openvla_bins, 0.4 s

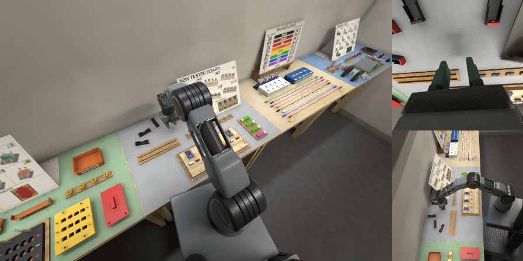R -152 -42 880, -1 60 80, 81 -46 36, 36. Base. Head -19 53. Camera 746, 0 -61 -80

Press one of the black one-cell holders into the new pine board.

65 121 138 127 127 126 98 128 128 128 128 128
